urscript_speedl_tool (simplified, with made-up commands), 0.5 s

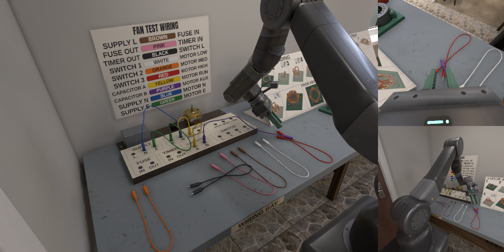R 328 446 753, 63 74 -23, -32 -2 -95, 24. Base. Camera 1335, -4 49 87, 100 9 0

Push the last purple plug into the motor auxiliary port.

speedl(in_tool([0.010, 0.013, 0.101, 0.21, -0.40, -0.27]), a=5)
rq_move(221)
set_base([0.000, 0.000, 0.000])
